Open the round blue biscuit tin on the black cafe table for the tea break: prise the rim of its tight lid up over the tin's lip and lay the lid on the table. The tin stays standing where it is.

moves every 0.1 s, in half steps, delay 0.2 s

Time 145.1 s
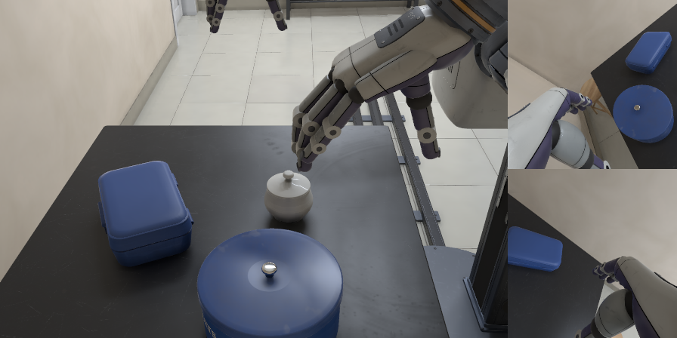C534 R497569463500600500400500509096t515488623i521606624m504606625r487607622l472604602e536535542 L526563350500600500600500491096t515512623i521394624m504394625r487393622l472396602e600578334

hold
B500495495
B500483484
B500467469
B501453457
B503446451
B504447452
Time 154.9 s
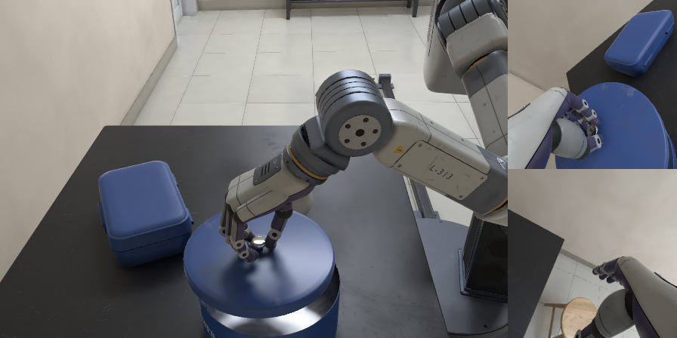C534 R500569521500600500404500530096t515488623i521606624m504606625r487607622l472604602e555535591 L499609375500600500599500489011t515464625i521439625m504437625r488444622l472442609e591604377

L484492606500514500500
L484496614500514500500
L486496616500512500500e478476494
L486498616501512499500e473468492
L484500617501512499500e465462492
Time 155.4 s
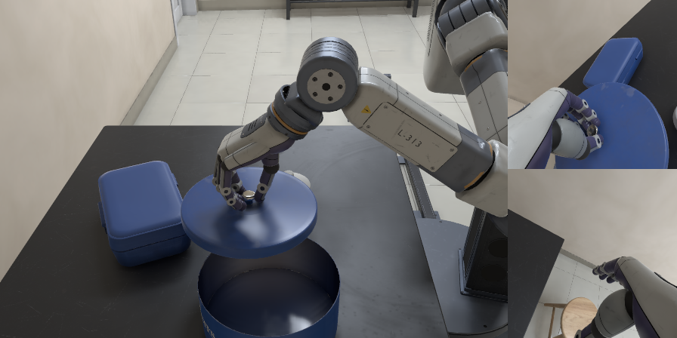C534 R500569522500600500404500530096t515488623i521606624m504606625r487607622l472604602e555535591 L495608402500600499598499478011t515464625i521439625m504437625r488444622l472442609e587600376

L483500616500514500500e458458493
L483498616500514500500e451448494
L484498617500512500500e445438497
L484498617503512500500
L484498617501512501500
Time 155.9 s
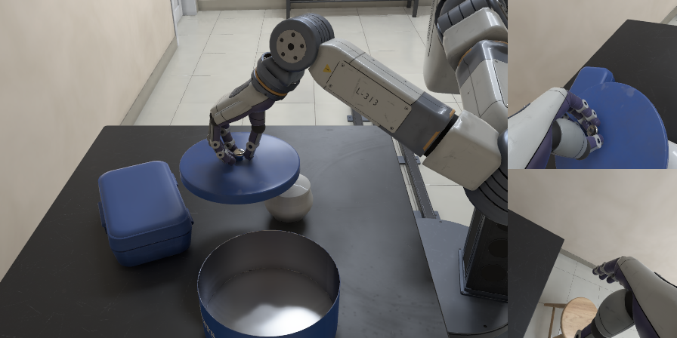C534 R500569522500600500404500530096t515488623i521606624m504606625r487607622l472604602e555535591 L491608428501600499595499469011t515464625i521439625m504437625r488444622l472442609e576588375

L484500611501514501500
L484506603500514500500
L486516590501512499500
L488530575500512500500
L491548558501512501500
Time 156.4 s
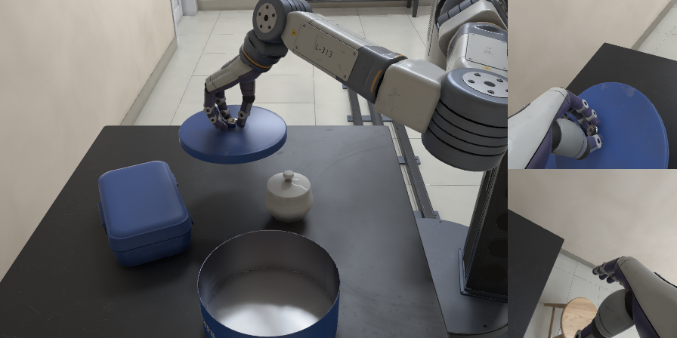C534 R500569522500600500404500530096t515488623i521606624m504606625r487607622l472604602e555535591 L488609455502600499591498458011t515464625i521439625m504437625r488444622l472442609e560568379

L495562541501510501500e467486520
L495576524501506501500e476494515
L498588510e481498509
L499586501e483492511
L501574499e484494509
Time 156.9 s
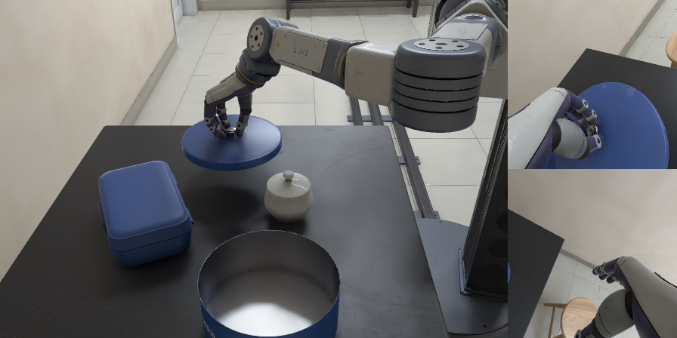C534 R500569522500600500404500530096t515488623i521606624m504606625r487607622l472604602e555535591 L487628464501600499588499452011t515464625i521439625m504437625r488444622l472442609e551563383

L499556499500500500500t500485495m500506498e486494508
L500536500e487494510
L500522500e491492505
L500512500e494492506
L500506500e496492504
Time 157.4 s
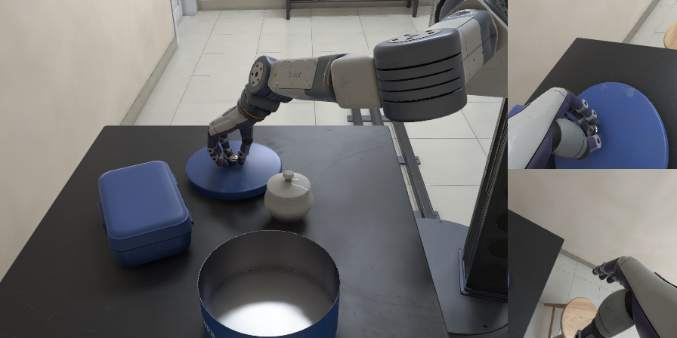C534 R500569522500600500404500530096t515488623i521606624m504606625r487607622l472604602e555535591 L487639464501600499588499452011t514464625i521439625m504437625r488444622l472442609e548561386

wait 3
Lt500492498i500504499m500503499
L500498500t500501500i500501500m500501500
Lt500502500i500498500m500498500r500498500l500498500
Lt500504500i500496500m500496500r500495500l500495500
Lt500512499i500489499m500491499r500489500l500490500
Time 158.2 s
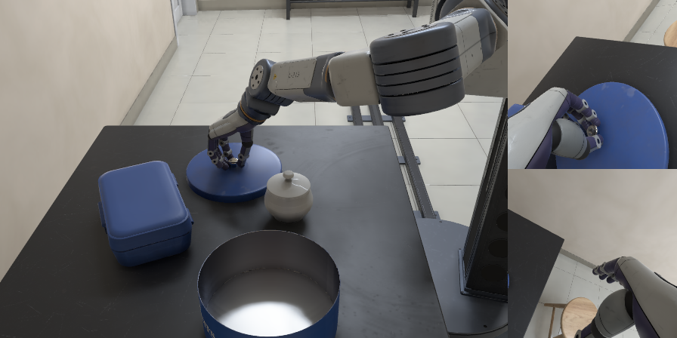C534 R500569522500600500404500530096t515488623i521606624m504606625r487607622l472604602e555535591 L487639464501600499588498452014t514466625i521438626m504436626r488444622l472442609e547560386

L500498500t501525498i500477499m500478499r500478500l499481501
L500490500t501527499i500476500m500476500r500473500l500474500
L501478499t500518500i500485500m500486500l501479499
L504456499t500507500r500489499
L509438495l501497499
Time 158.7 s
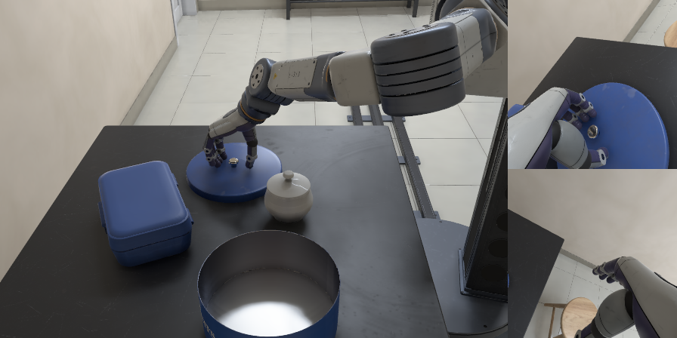C534 R500569522500600500404500530096t515488623i521606624m504606625r487607622l472604602e555535591 L487638464501600499588499452065t515492624i521413625m504412625r488417622l471415610e548560386

L519420491
L530408482
L542404477
L549412473
L546432476
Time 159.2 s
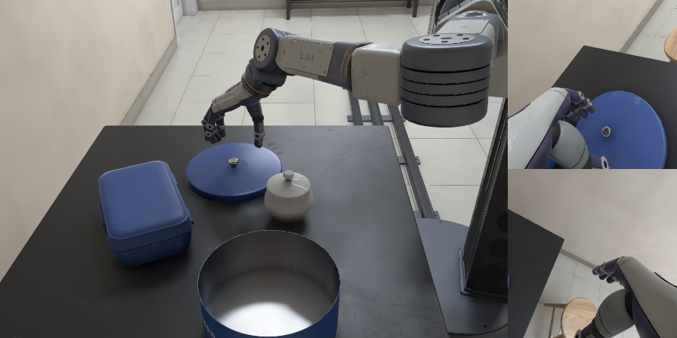C534 R500569522500600500404500530096t515488623i521606624m504606625r487607622l472604602e555535591 L492618461501600500588499452070t515495624i521410625m504411625r487410621l472409608e558565380

L539454480
L522476488
hold
hold
hold
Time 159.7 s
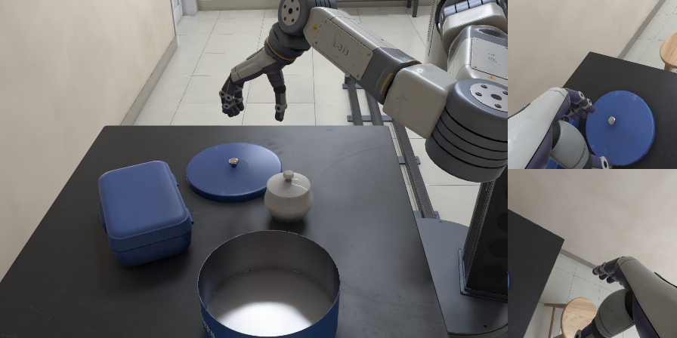C534 R500569522500600500404500530096t515488623i521606624m504606625r487607622l472604602e555535591 L500607457501600500588499452070t515495624i521410625m504411625r487410621l472409608e564576377

L500500500
hold
hold
hold
hold
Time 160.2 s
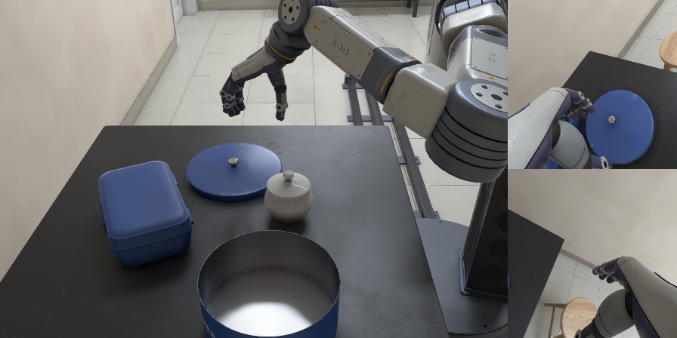C534 R500569522500600500404500530096t515488623i521606624m504606625r487607622l472604602e555535591 L500607457501600499588499452070t515495624i521410625m504411625r487410621l472409608e564576377

hold
hold
hold
hold
hold
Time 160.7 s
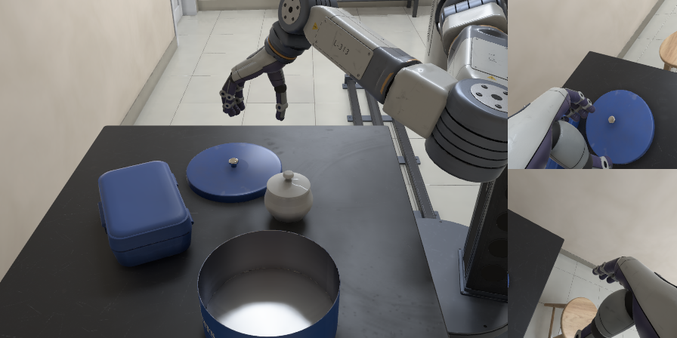C534 R500569522500600500404500530096t515488623i521606624m504606625r487607622l472604602e555535591 L500607457501600499588499452070t515495624i521410625m504411625r487410621l472409608e564576377

done
